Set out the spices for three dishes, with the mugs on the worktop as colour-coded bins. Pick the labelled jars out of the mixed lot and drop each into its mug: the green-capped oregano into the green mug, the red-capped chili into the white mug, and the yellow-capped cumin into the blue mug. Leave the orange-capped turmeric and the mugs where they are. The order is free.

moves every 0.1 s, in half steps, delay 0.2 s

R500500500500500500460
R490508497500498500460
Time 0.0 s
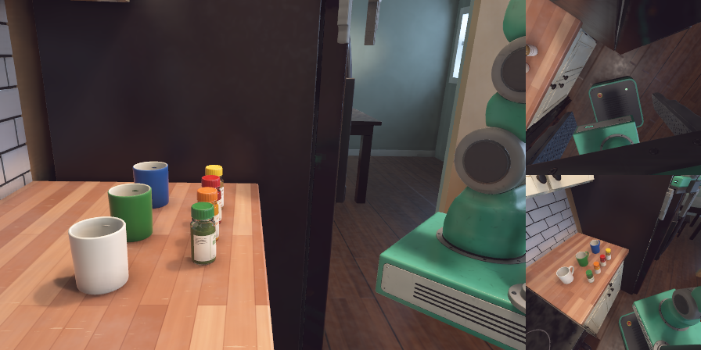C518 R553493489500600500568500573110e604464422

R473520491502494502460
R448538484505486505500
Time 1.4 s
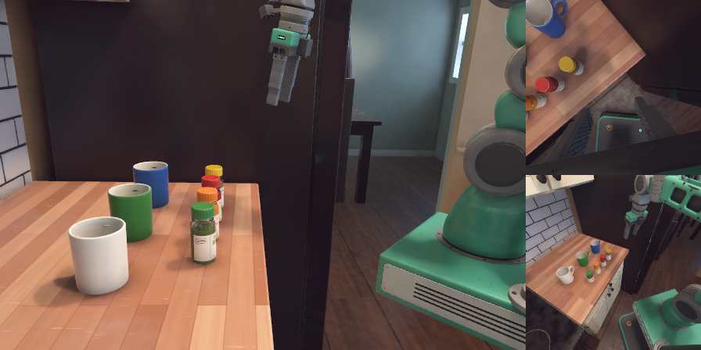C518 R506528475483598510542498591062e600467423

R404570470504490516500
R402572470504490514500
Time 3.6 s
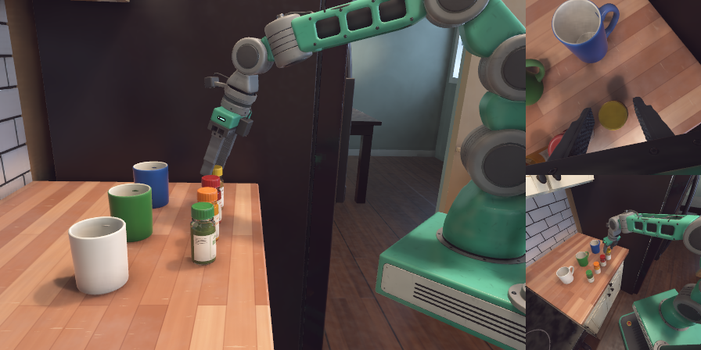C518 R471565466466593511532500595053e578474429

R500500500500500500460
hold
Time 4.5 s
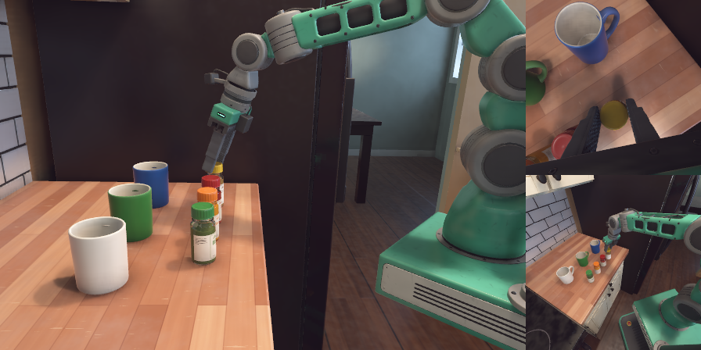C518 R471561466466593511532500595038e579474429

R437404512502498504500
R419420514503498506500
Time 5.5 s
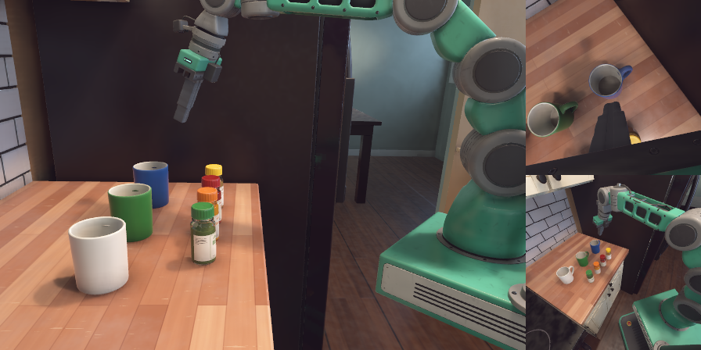C518 R453537468463592512531500595000e567478432

R550536496500502498540
R564546494498502496540
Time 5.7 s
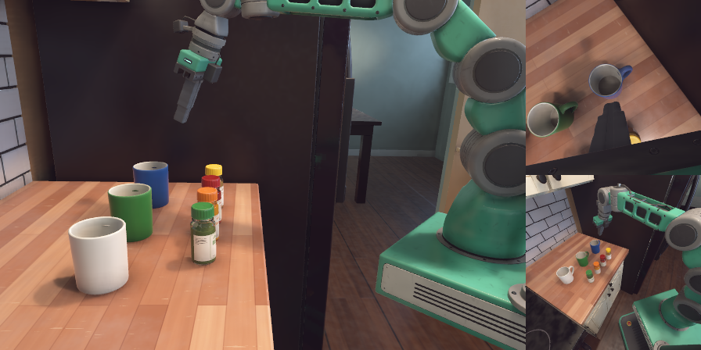C518 R453537468463592512531500595000e567477432

R574552493498504496540
R569550491498502496540
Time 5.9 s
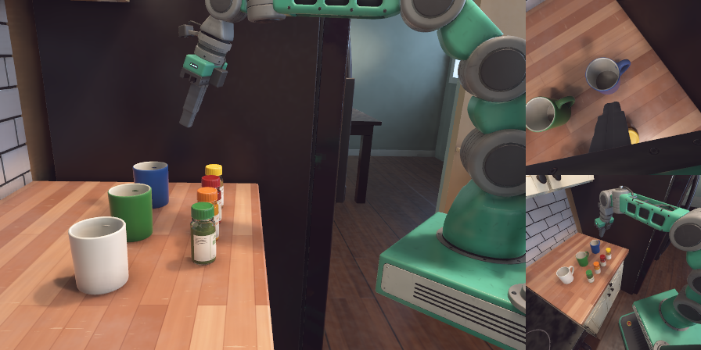C518 R457540468464592512531500595000e571476431

R558542493500502496540
R540530495500502498540
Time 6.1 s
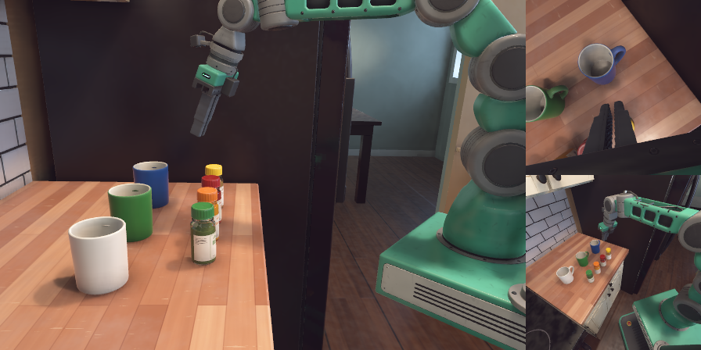C518 R464545467465593512532500595011e576474430

R522516499500502498533
hold
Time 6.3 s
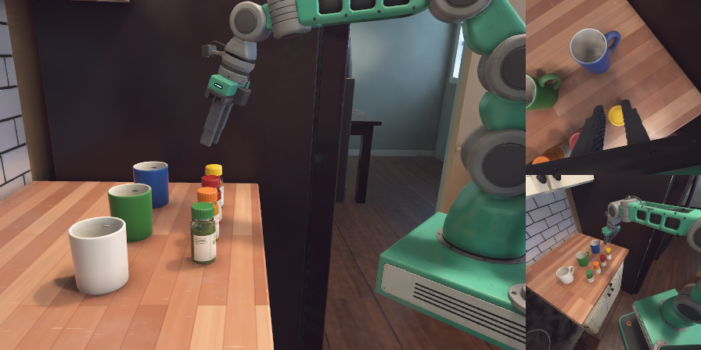C518 R469549466465593511532500595025e581472429

hold
hold
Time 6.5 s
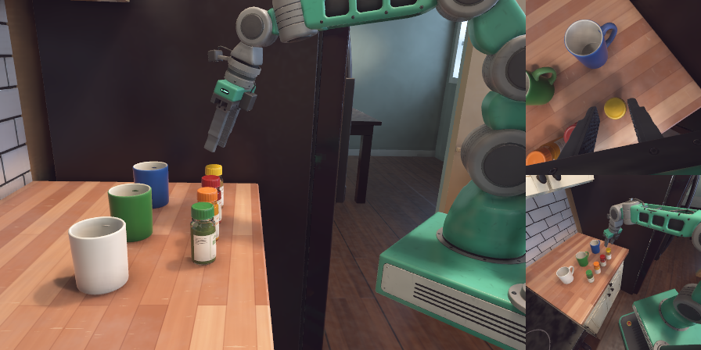C518 R473551466466593512533500594047e583472428

hold
R498514500
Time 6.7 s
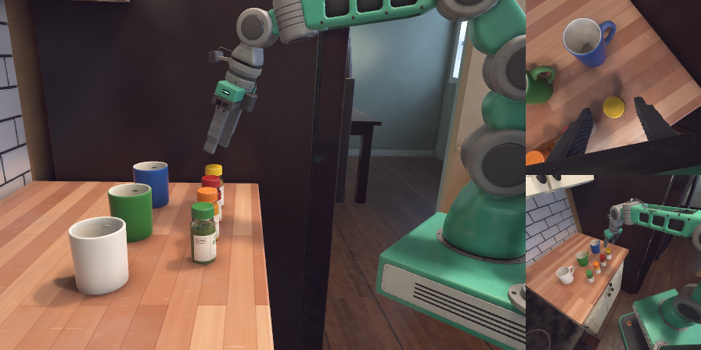C518 R473552466466593512533500594061e583472428

R494530501
R492550501
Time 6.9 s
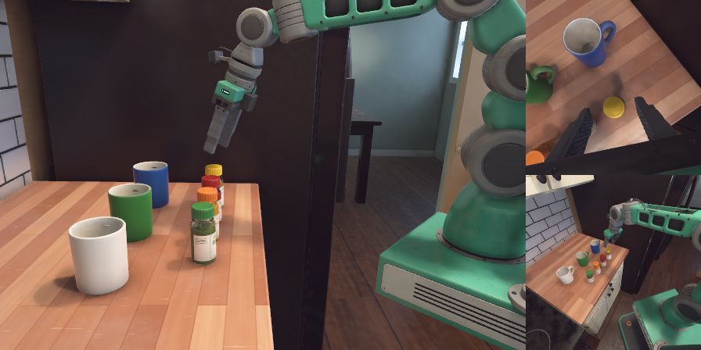C518 R473552466466593512533500594062e583472428

R490556501
R492550503
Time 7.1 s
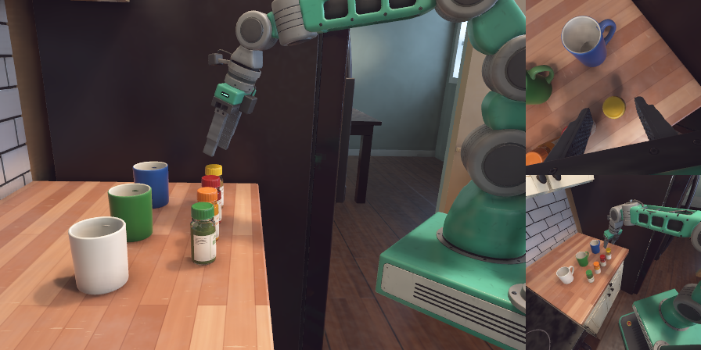C518 R473554466467594512533500594062e582472428

R494538503500500502460
R496522502500500502460
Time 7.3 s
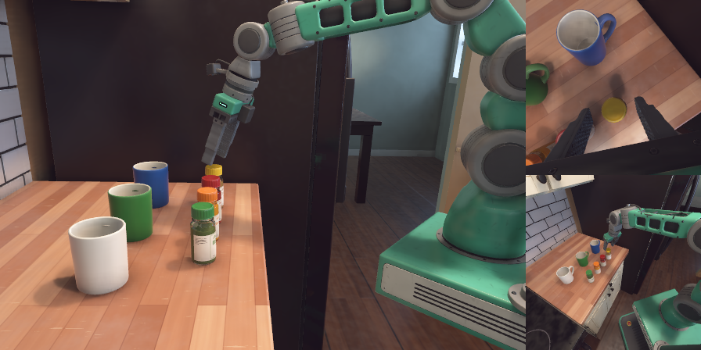C518 R472558466467594512533500594062e580473429

R498510500500500500460
hold
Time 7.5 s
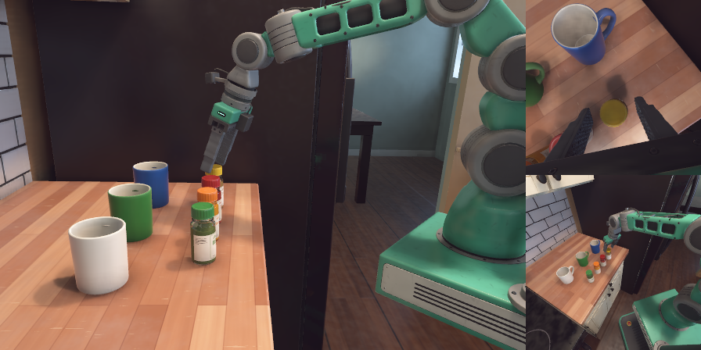C518 R471563467466593512533500594062e579474429

R500500500500500500460
R500500500500500500460
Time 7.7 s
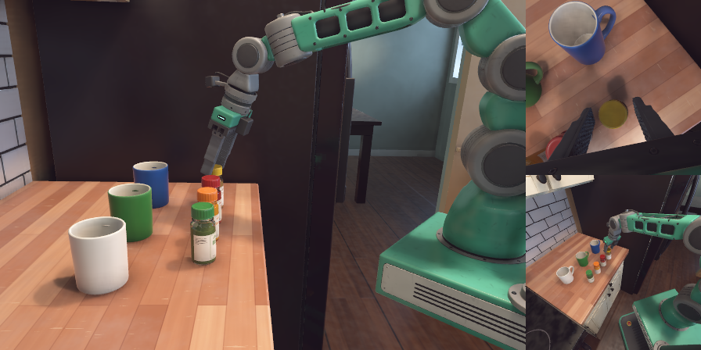C518 R471565467466593512533500594052e578474430

R500500500500500500490
R500500500500500500490
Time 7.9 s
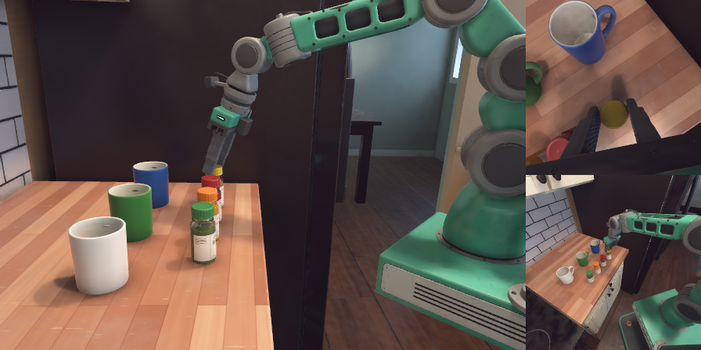C518 R471565467466593512533500594039e578475430

R500500500500500500490
hold
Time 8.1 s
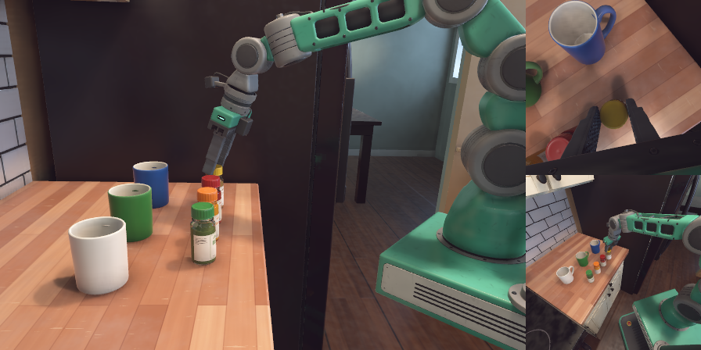C518 R471565467466593512533500594038e578475430

hold
hold
hold
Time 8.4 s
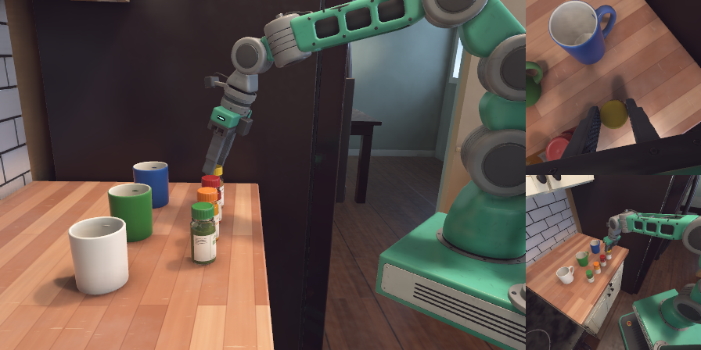C518 R471565467467593512533500594038e578475430

R500478500
R496456500
R480422504500498502500
R466408504500498502500
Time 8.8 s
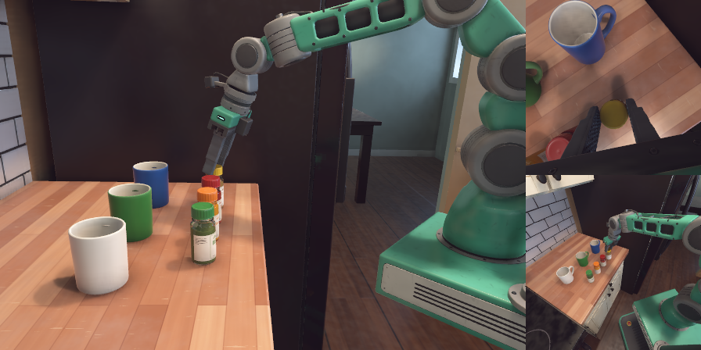C518 R471565467467594512533500594038e578474429

R448398506502498504500
R438402508502498504500
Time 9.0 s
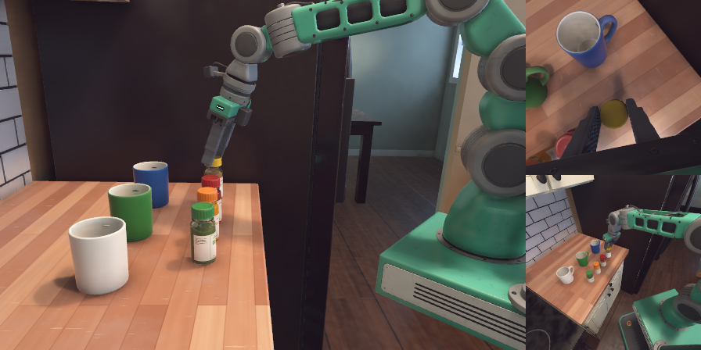C518 R470558467466593512533500594038e579474429

R421418510503496506500
R405440512501496506500
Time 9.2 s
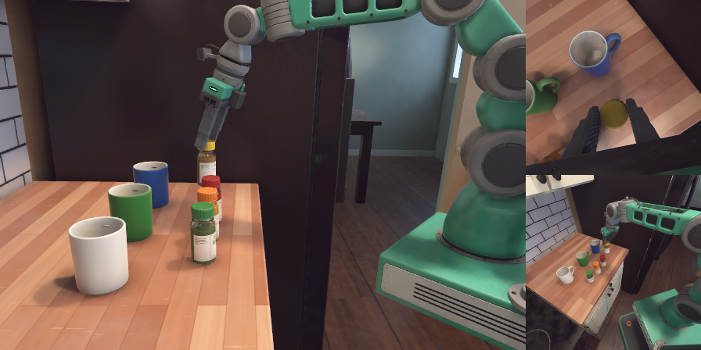C518 R465548467465593512532500595038e576474430

R393470511501496508500
R393490513
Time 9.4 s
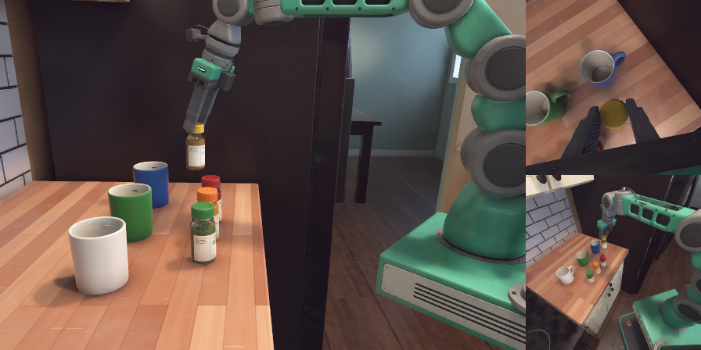C518 R461541468465593512532500595038e571476431

R411506511503498508500
R436510508503498506500
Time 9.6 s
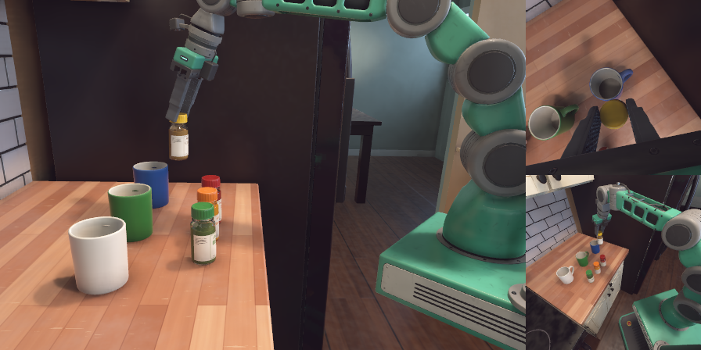C518 R448535469463592512530500595038e562481434

R466508504
hold
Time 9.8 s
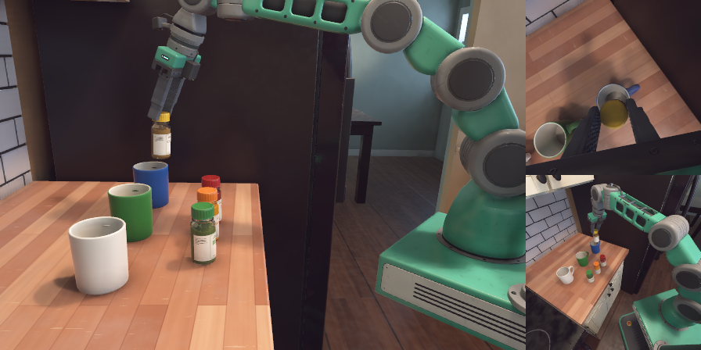C518 R441535470462592512530500596038e553487436

hold
hold
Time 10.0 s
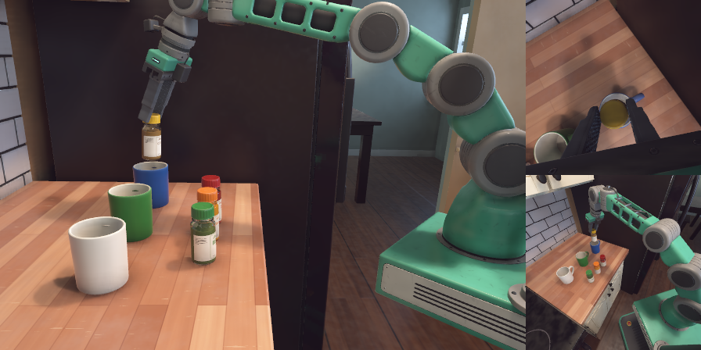C518 R435537471460591512529500596038e550491437

hold
hold
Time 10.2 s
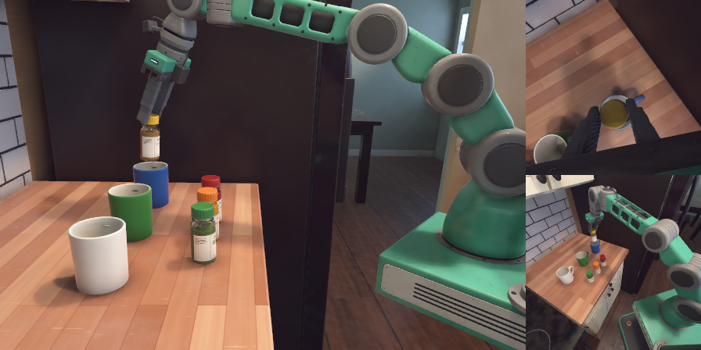C518 R435537471460591512529500596038e550491437

hold
R500518500
R500542500500500498500
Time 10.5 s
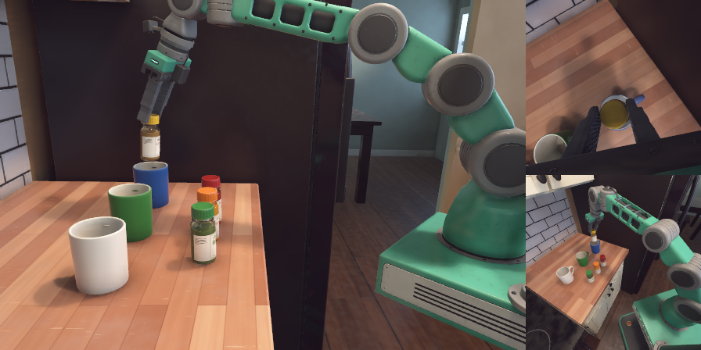C518 R435537471460591512529500596038e550491437

R498570500497500494500
R494584501497500494500
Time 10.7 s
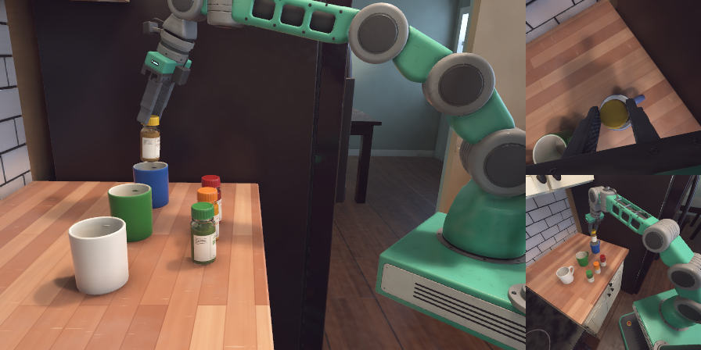C518 R435539471460591512529500596038e550491437

R492590503497500492500
R496584502
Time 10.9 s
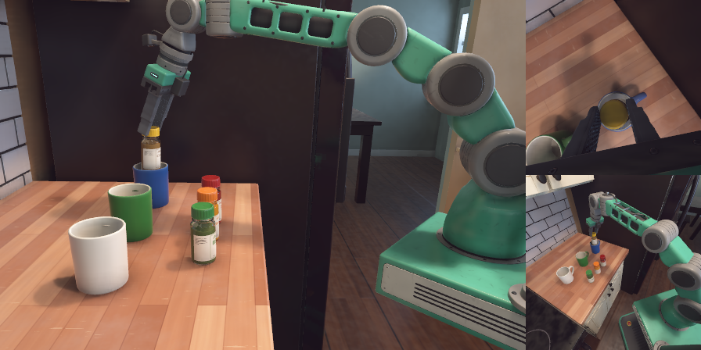C518 R434546471462592511529500596038e550492437

R498564502499500494500
R500544500500500496514
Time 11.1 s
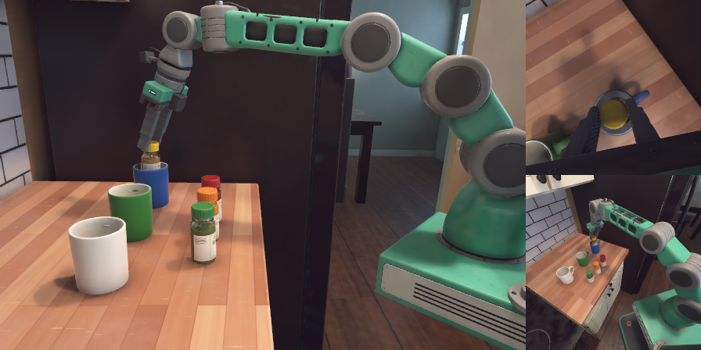C518 R434555471464593511529500596038e548494437

R500522500
hold
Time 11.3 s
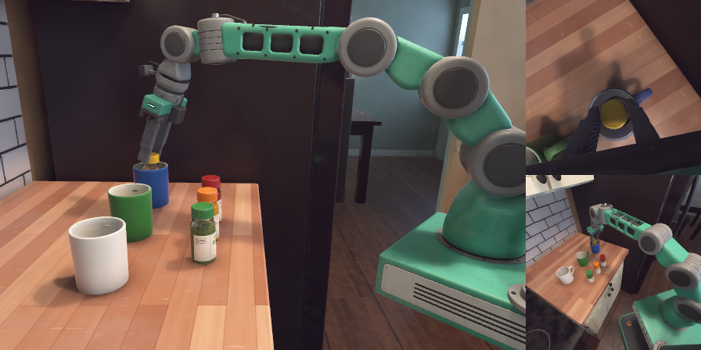C518 R433561472465593510529500596038e546496438

R500498500
hold
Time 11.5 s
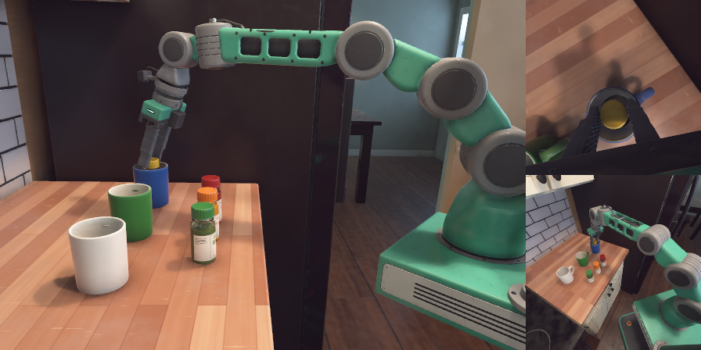C518 R433563472466594510529500596038e545498438

hold
hold
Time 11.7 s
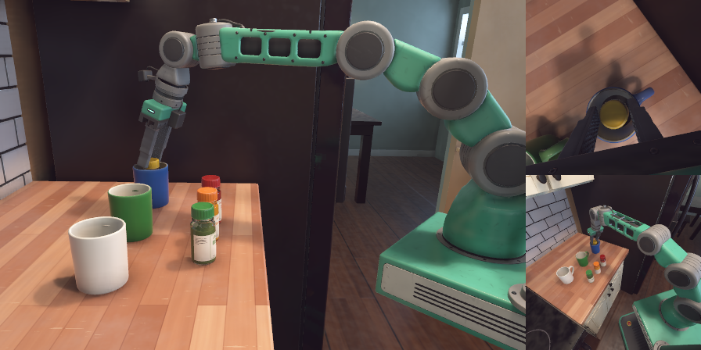C518 R433563472466593510529500596047e545498438

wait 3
R504480500
R509458495
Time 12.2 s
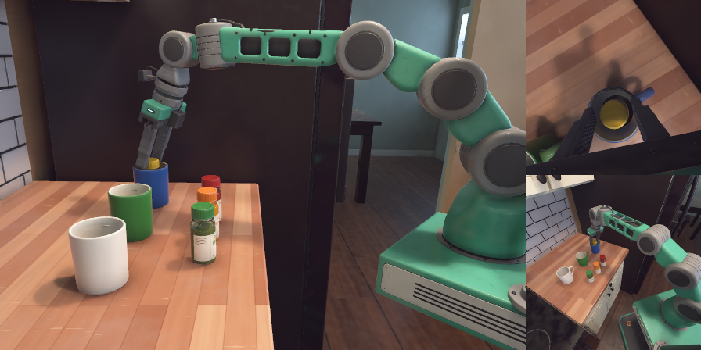C518 R433563472466593510529500596052e545498438

R534442478500498502500
R561446458500496500510
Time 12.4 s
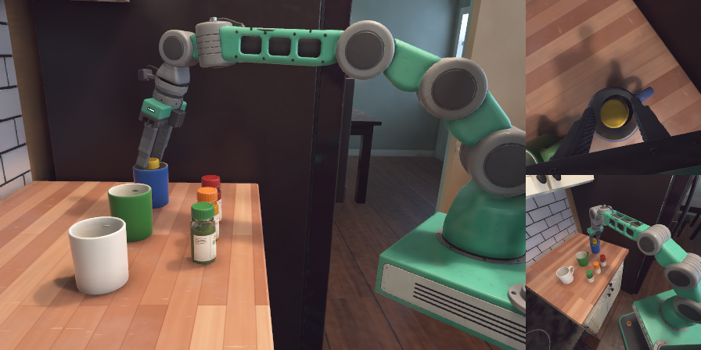C518 R434561471466594510529500596052e546498438

R588460443500494500500
R597480438500494498500
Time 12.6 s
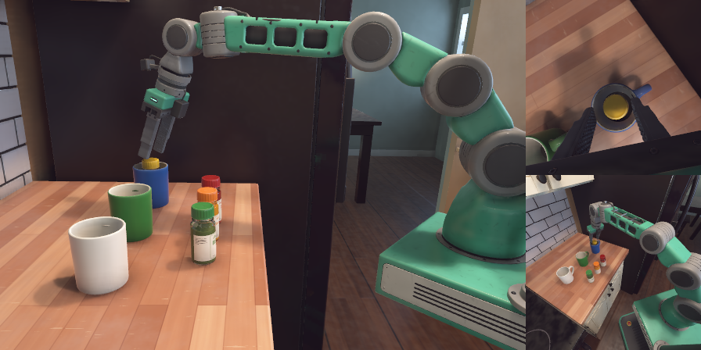C518 R435557470466593510529500596052e548494437

R603496435500494498500
R602500433500492498500
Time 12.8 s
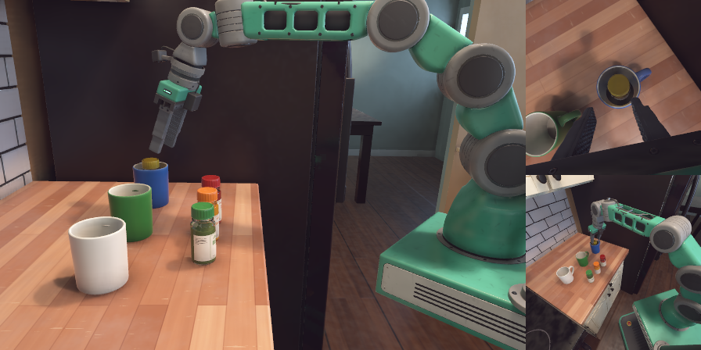C518 R443552465465593510527500596052e556486434

R601500435498492498500
R597502438498492498500
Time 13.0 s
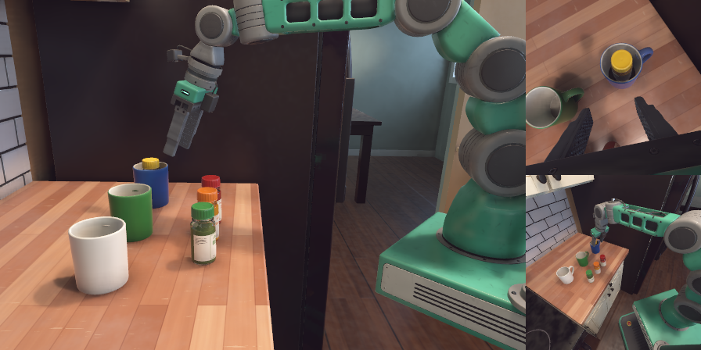C518 R455551457464593509524500597062e567479430

R578500450498494496500
R556500463500494496500
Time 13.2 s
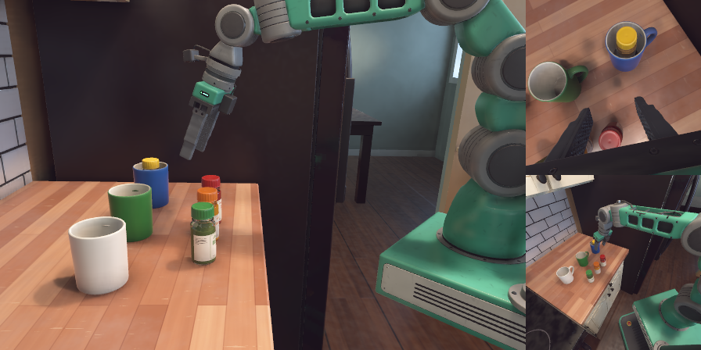C518 R465551451464593508522500598062e576474427

R530502480
hold
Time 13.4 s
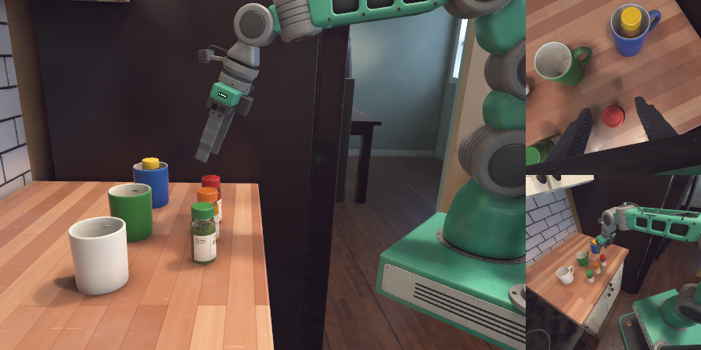C518 R472551446464593507520500598062e585471424

hold
hold
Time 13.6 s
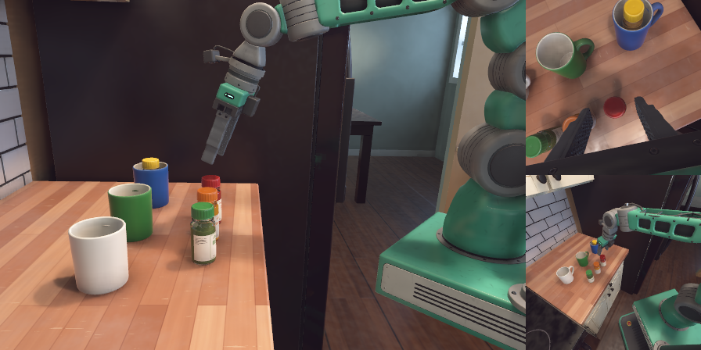C518 R474551445465593507519500598062e588470423

R496514502
R494530503
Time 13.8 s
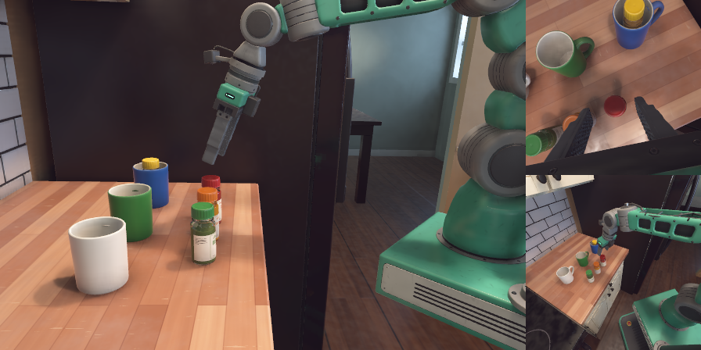C518 R474552445465593507519500598062e588470423

R490550501
R490558501
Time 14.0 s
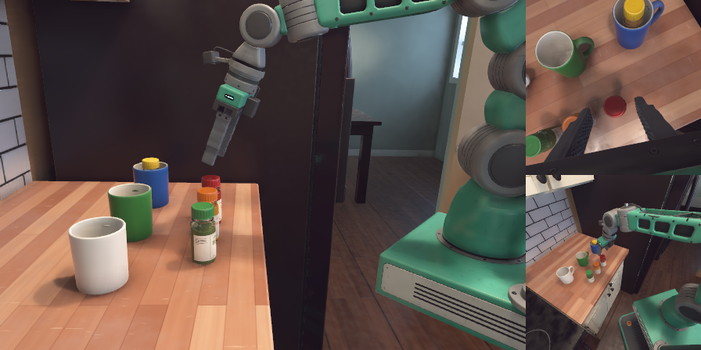C518 R474553445465593507519500598062e588470423

R492552501
R494536503500500502460
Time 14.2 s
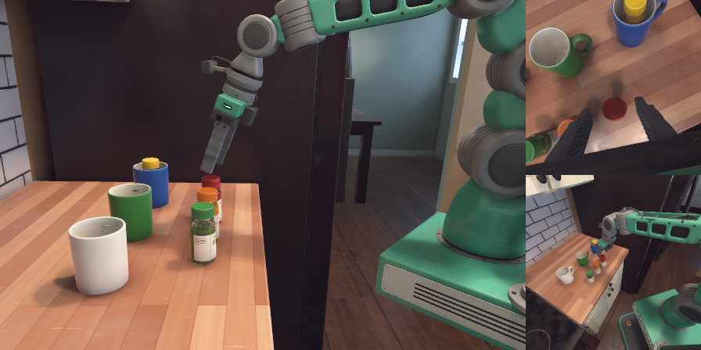C518 R473558445465594507519500598062e586471424

R496520500500500502460
R498510500500500500460
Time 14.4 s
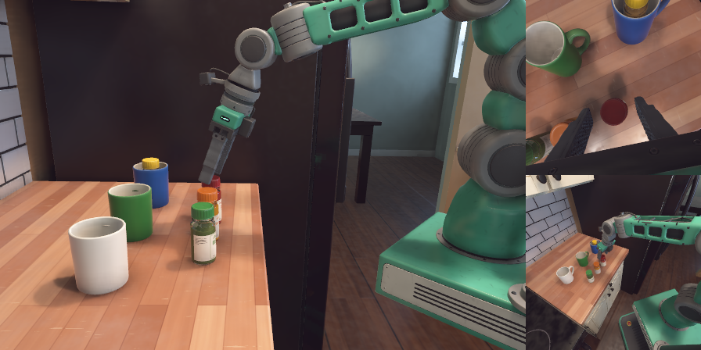C518 R472562445466594507519500598062e584472424

R498504500500500500500
hold
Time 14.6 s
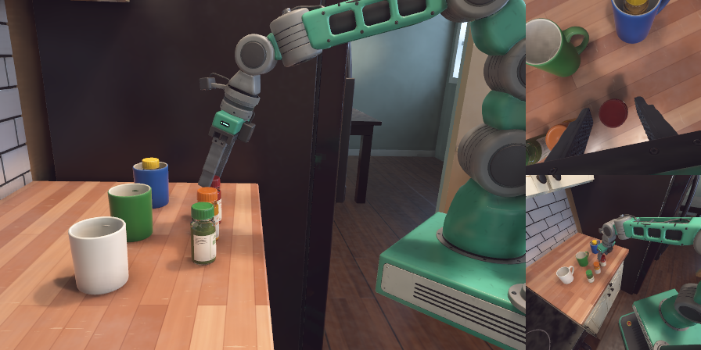C518 R472565445465593507519500598062e583472424

R500500500500500500460
R500498500500500500460
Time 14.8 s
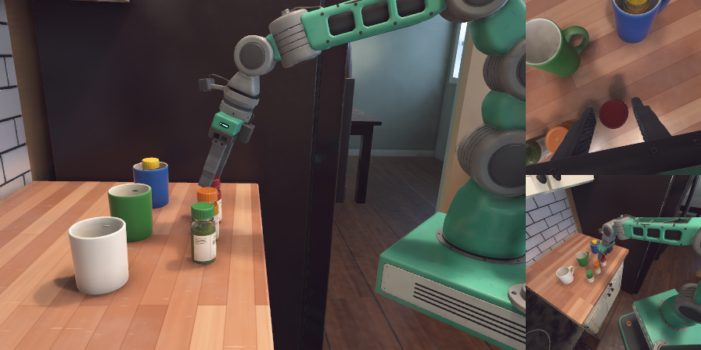C518 R472565445465593507519500598049e583473424

R500498500500500500490
R500498500500500500490
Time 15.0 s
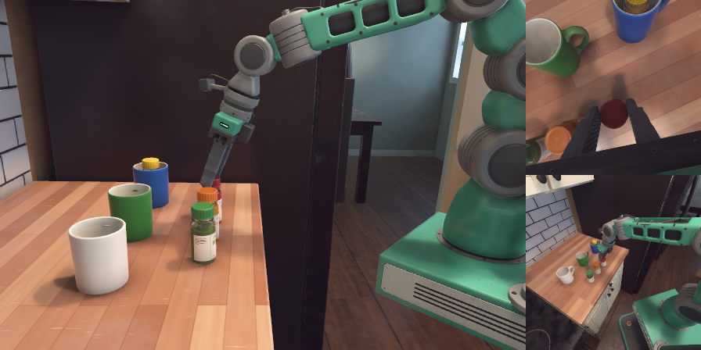C518 R472565445465594507519500598038e583473424

R500498500500500500490
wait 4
R500480500
R500456500
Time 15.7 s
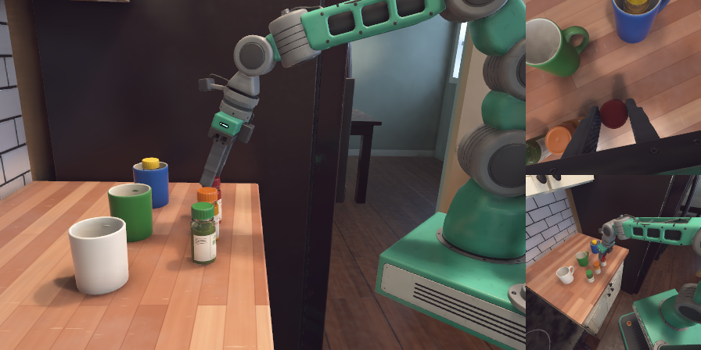C518 R472565445465594507519500598038e583473424

R500422500
R502402500
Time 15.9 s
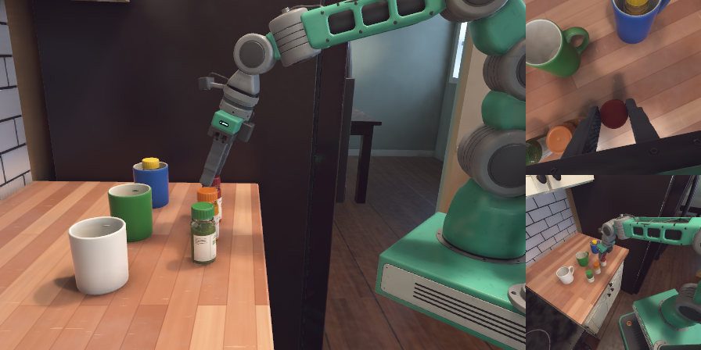C518 R472564445465594507519500598038e583472424

R500386500
R497388494500498500500
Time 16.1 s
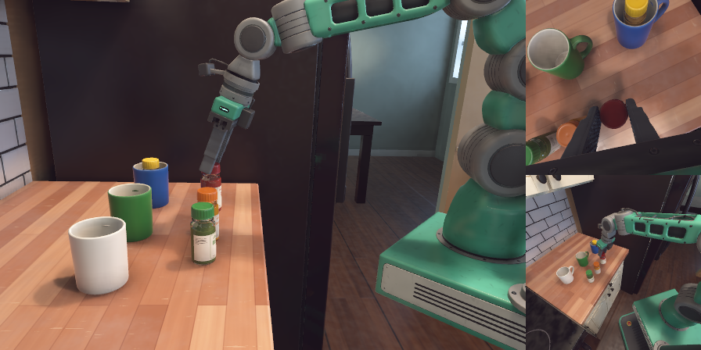C518 R472555445465593507519500598038e584471424

R480406470500492500500
R464434440500486500500
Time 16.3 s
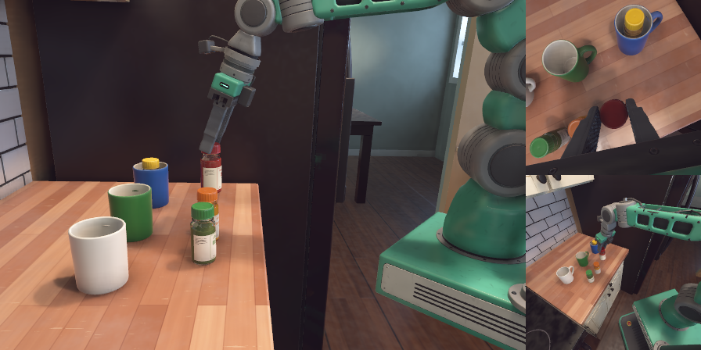C518 R472544445465593507519500598038e586470424

R447466414500482500500
R442486402500480500500
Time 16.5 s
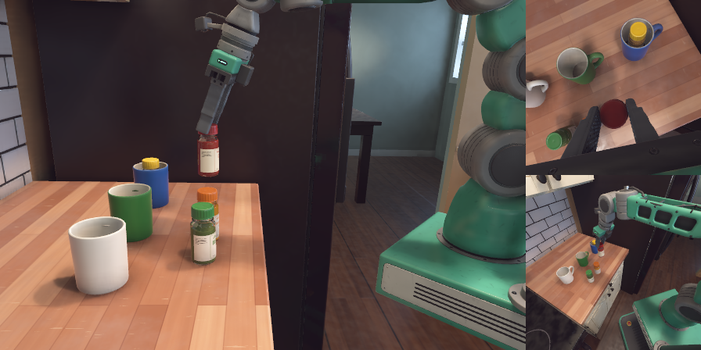C518 R470535442465593506516500599038e586469423

R439498399498480500500
R439498399498480502500
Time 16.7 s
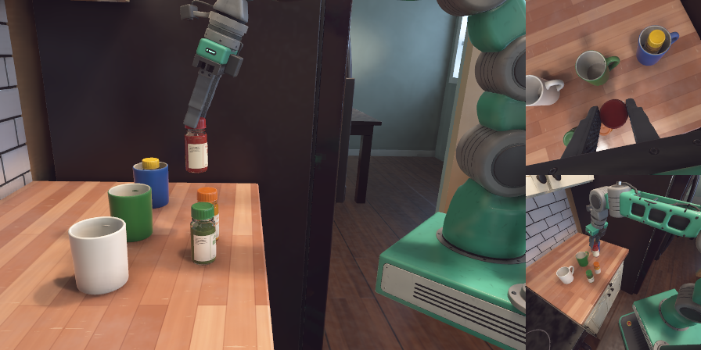C518 R466533436465594504511500599038e583470422

R441500398498480502500
R439500397500480502500
